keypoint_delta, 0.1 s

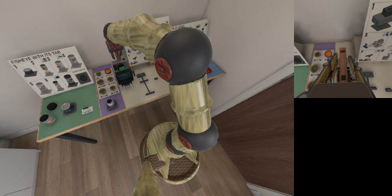R -224 486 640, -22 82 53, 92 1 38, 38. Base. Camera 713, 0 87 49, 100 0 0

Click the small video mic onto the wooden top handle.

R501496497 B500500500
